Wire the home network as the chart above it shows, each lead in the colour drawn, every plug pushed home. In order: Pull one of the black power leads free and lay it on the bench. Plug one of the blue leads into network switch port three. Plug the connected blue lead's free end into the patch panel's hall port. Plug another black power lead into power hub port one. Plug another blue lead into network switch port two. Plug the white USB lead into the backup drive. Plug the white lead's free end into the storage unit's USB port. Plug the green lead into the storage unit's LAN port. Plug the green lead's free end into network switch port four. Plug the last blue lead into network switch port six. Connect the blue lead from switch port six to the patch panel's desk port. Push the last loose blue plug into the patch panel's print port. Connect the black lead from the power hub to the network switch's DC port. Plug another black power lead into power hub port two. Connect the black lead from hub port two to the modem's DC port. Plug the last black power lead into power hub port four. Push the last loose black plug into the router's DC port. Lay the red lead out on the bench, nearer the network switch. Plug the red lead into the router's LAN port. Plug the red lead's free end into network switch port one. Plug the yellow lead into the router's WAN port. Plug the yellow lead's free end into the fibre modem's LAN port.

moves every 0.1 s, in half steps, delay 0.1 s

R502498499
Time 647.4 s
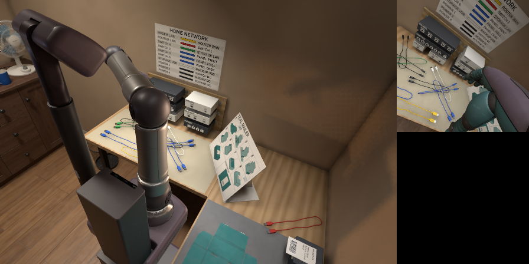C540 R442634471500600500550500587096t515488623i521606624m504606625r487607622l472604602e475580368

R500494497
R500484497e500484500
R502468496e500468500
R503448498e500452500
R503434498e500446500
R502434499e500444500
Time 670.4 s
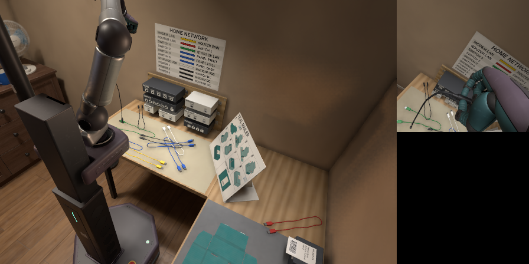C540 R416596537487599506541500591000t517536606i519555608m506545563r490542556l478542551e440559424

hold
hold
hold
hold
hold
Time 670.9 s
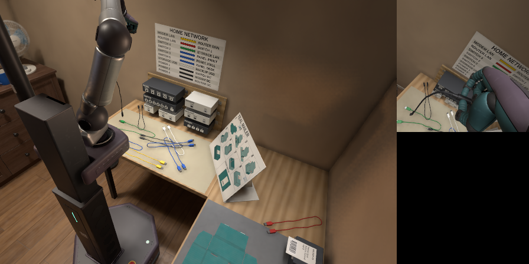C540 R416596537487599506541500591000t517536606i519555608m506545563r490542556l478542551e440559424

hold
hold
hold
hold
hold
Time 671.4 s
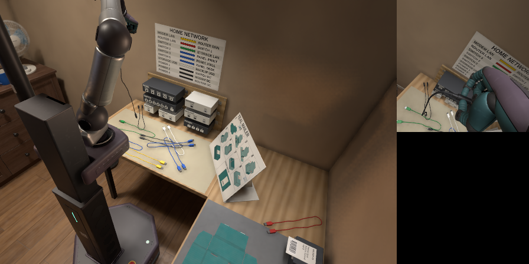C540 R416596537487599506541500591000t517536606i519555608m506545563r490542556l478542551e440559424

hold
hold
hold
hold
hold
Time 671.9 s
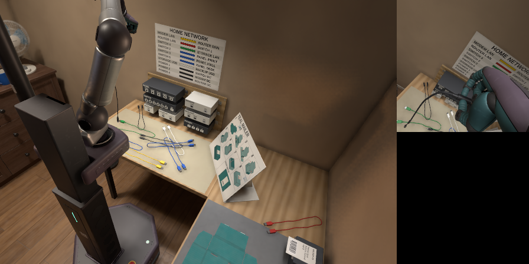C540 R416596537487599506541500591000t517536606i519555608m506545563r490542556l478542551e440559424

hold
hold
hold
hold
hold
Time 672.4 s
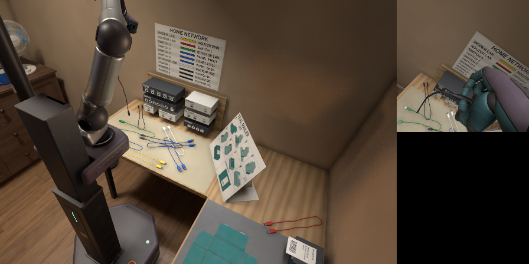C540 R416596537487599506541500591000t517536606i519555608m506545563r490542556l478542551e440559424

hold
hold
hold
hold
hold
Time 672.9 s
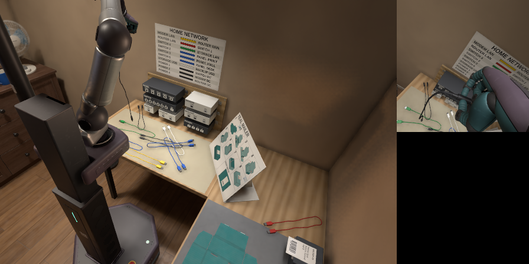C540 R416596537487599506541500591000t517536606i519555608m506545563r490542556l478542551e440559424

hold
hold
hold
hold
hold
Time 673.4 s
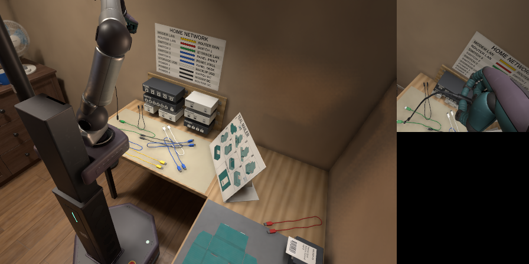C540 R416596537487599506541500591000t517536606i519555608m506545563r490542556l478542551e440559424

hold
hold
hold
hold
hold
